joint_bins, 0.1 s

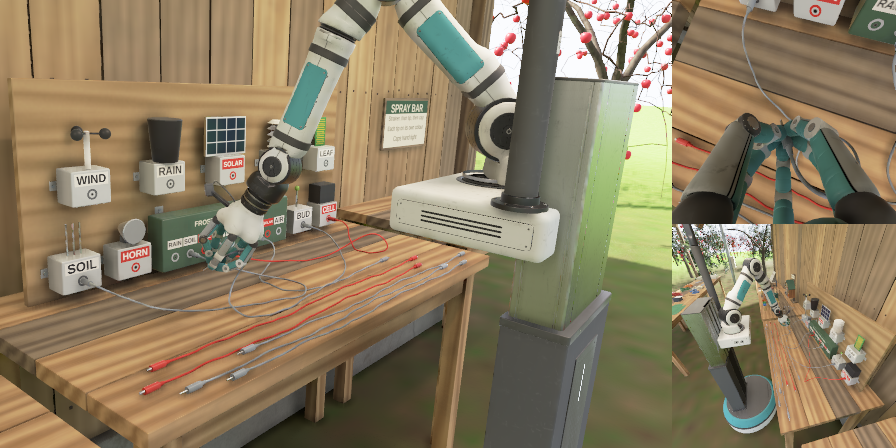R joints -36 36 123 20 -12 141, 520 311 118, 47 25 -85, -46 -75 -48, 7, tips 0 -8 140, 11 -3 146, 9 10 143, -8 9 143, -9 -2 145. Torso joints 766. Base. Camera -370 1099 514, 58 -78 -25, -79 -60 6

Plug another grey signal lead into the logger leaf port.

137 129 136 121 110 141 26 128 128 128 128 128 128 128 128 128 128 128 128 128 128 128 128 128 128 128
